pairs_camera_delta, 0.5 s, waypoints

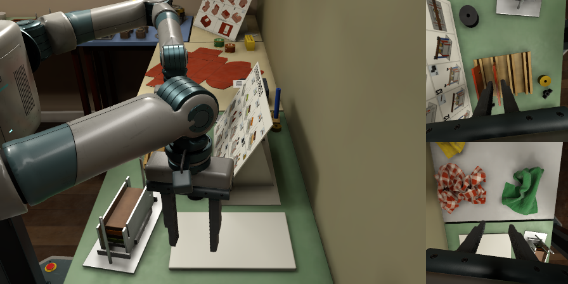R -33 169 681, 1 84 55, -98 -9 17, 60. L -109 -26 1269, 1 84 54, -100 2 -2, 20. Base. Camera 758, -1 -84 -54

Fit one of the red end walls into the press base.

R: position x=+0 y=+0 z=+0 rotation rx=+0.2 ry=-0.3 rz=-0.3 | L: position x=+0 y=-14 z=-9 rotation rx=+0.2 ry=+0.4 rz=+0.2 grip=-20 | base forward=+0 left=+0 turn_left=+0.0
